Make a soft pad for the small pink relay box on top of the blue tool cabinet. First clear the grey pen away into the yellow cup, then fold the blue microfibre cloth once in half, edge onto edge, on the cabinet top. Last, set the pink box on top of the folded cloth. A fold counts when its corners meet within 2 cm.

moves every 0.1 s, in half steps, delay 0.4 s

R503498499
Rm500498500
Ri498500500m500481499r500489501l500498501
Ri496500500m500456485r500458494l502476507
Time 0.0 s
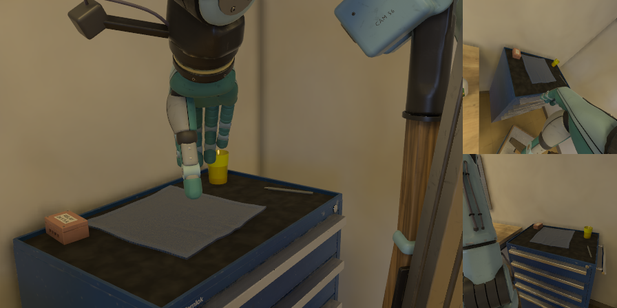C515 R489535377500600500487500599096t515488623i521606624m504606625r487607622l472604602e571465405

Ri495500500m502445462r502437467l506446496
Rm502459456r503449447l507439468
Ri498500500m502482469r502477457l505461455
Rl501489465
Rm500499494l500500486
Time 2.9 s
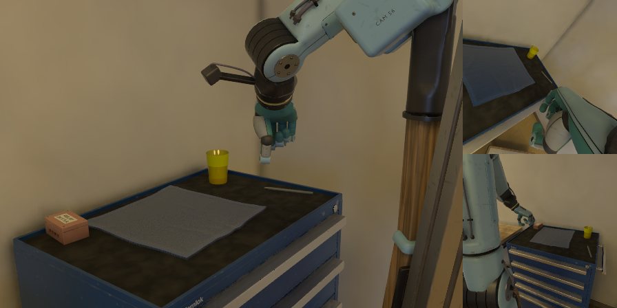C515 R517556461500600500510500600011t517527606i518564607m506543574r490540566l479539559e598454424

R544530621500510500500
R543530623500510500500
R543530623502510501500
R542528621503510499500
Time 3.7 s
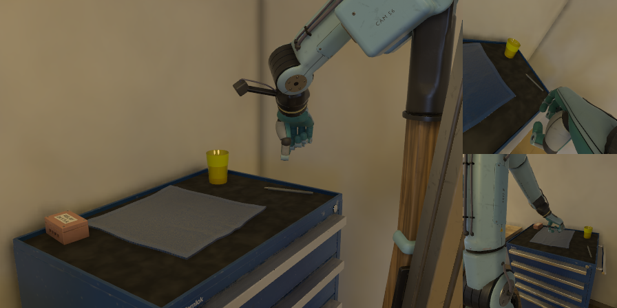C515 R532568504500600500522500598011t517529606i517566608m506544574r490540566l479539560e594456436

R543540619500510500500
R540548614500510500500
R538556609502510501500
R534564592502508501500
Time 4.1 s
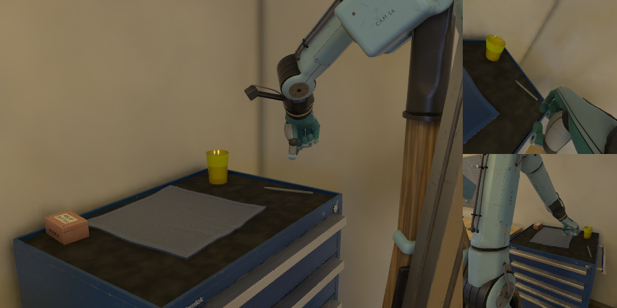C515 R539573526500600500527500596011t517529606i517566608m506544574r490540566l479539560e589460446

R526566572502508501500
R519562550
R511554532502506501500
R507538515
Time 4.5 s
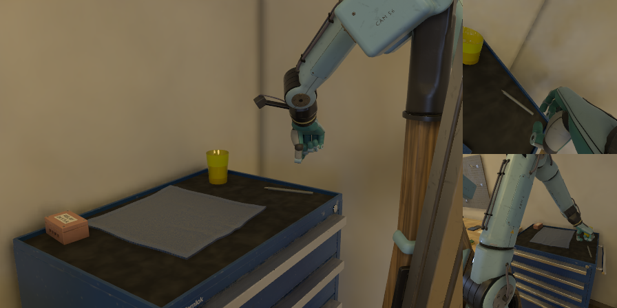C515 R546582546500600500533500594011t517529606i517566608m506544574r490540566l479539560e583467459

hold
hold
hold
hold
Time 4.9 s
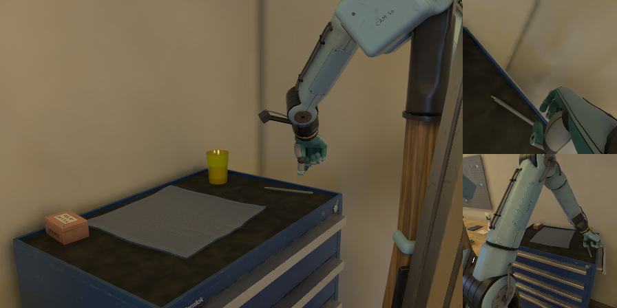C515 R549593555500600500537500593011t517529606i517566608m506544574r490540566l479539560e577474468

hold
R501496496
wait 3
R501506496
R504516495
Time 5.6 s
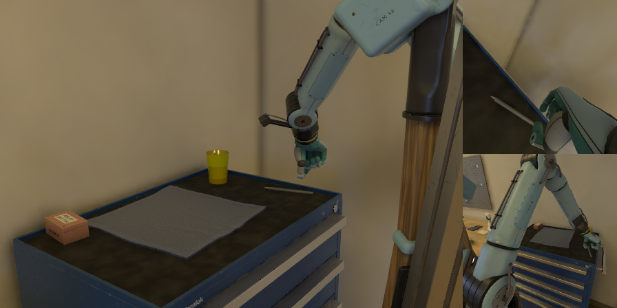C515 R550595555500600500537500593011t517529606i517566608m506544574r490540566l479539560e575476469

R505530493
R505538493498500499500
R505544493
R504544495
R501540492
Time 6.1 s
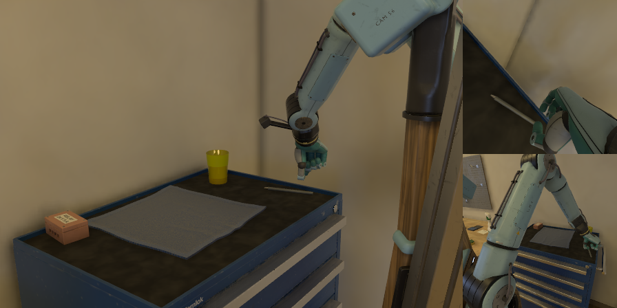C515 R550596555500600500537500593011t517529606i517566608m506544574r490540566l479539560e575476469

R498530489
R494520487
R496512488
hold
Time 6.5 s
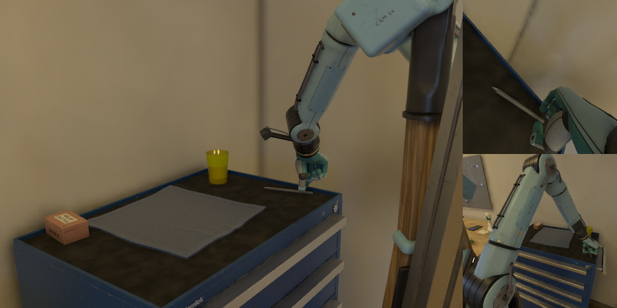C515 R550604554500600499537501593011t517529606i517566608m506544574r490540566l479539560e571480471

hold
hold
hold
Rt500502500i500498500
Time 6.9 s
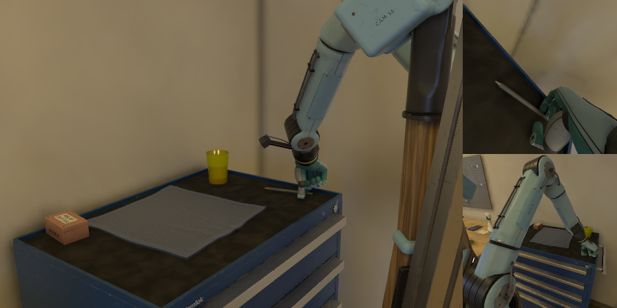C515 R550608552500600499537500593011t517529606i517566608m506544574r490540566l479539560e567482471

Rt500505500i500495500
hold
Ri500495500
Ri500495500
Rt500501500
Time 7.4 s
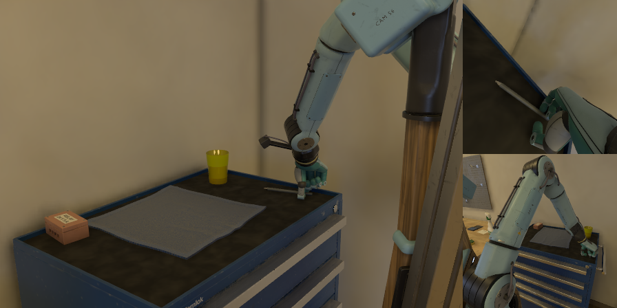C515 R550608552500600500537500593011t517529606i517566608m506544574r490540566l479539560e567482471

Rt500502500i500495500
Rt500503500i500495500
Rt500503500
R501500498t500499500i500499500
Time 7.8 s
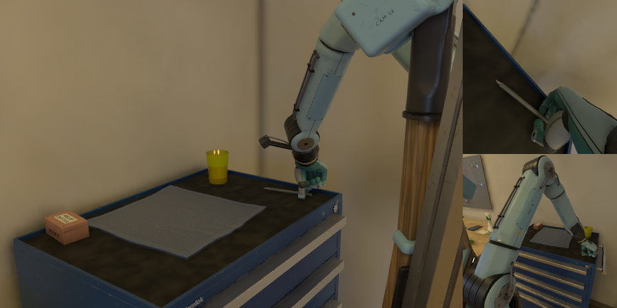C515 R550608552500600499537500593003t517534606i518560608m506544574r490540566l479539560e567482471

Rt501501498i501498498m500500499r500500499l500500499
Rt501503497i501496497m500500497r500500497l501500497
Rt501505497i501495497
Rm500500497r500500497l501501497
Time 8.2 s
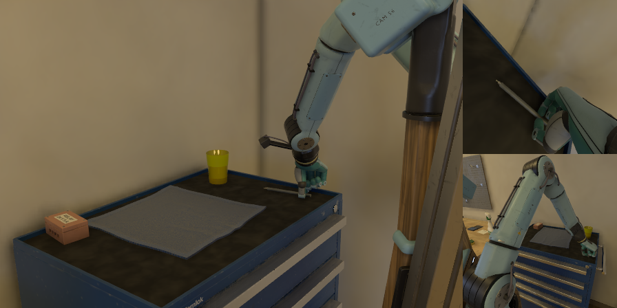C515 R550608552500600500537500593000t517536607i519556608m506544574r490540566l479539560e567482471

Rt500505498i500495498m500500497r500500497l501500498
Rm500500497r500500497l500500498
Ri501495498m500500497r500500497l500500498
Rm500500497r500500497l500500498
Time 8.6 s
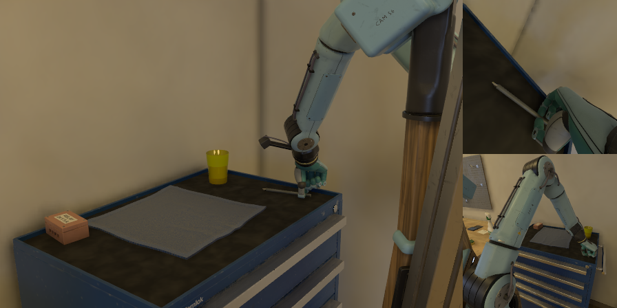C515 R550608552500600499537500593000t518536605i519555607m506544572r490540564l479539557e567483471

R501494498t501506498m500500497l500501498
R501482498m500500497r500501498l500501498
R502470501501498498500
R502458505503494493500i501494497m500501497r500501498l500501499
